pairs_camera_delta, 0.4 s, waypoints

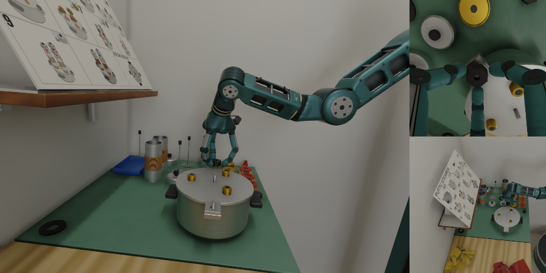R 35 74 648, -7 97 22, 26 23 -94, 36, tips 0 -27 151, 23 13 151, -22 13 151. Base. Camera 341, 7 -97 -22

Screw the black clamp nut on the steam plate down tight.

position x=+0 y=+0 z=+1 rotation rx=+3.7 ry=-49.2 rz=-11.2 grip=-5 thumb thumb_x=+0 thumb_y=+3 thumb_z=+1 index index_x=-2 index_y=-2 index_z=+1 middle middle_x=+2 middle_y=+0 middle_z=+1 | base forward=+0 left=+0 turn_left=+0.0
